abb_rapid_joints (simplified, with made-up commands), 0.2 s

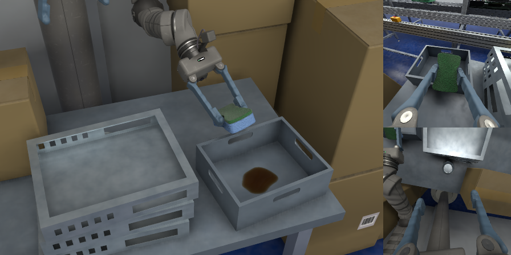R joints 109 39 -91 122 -108 112 -133, 397 -123 364, 0 0 -100, 0 -100 0, 124. L joints 16 -4 -19 100 2 -66 28, 679 82 149, 88 -6 -47, -14 -98 -13, 47. Camera 1221 -468 797, -58 47 -67, 63 78 0
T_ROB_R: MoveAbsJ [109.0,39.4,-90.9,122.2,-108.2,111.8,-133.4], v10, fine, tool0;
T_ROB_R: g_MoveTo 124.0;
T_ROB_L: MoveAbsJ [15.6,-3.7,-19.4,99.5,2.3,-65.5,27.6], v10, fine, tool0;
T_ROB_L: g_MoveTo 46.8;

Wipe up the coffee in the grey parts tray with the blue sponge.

T_ROB_R: MoveAbsJ [108.9,39.4,-90.9,122.2,-108.1,111.8,-133.4], v10, fine, tool0;
T_ROB_L: MoveAbsJ [22.3,-6.0,-19.3,89.8,-5.2,-64.0,31.0], v300, fine, tool0;
T_ROB_L: g_MoveTo 46.9;
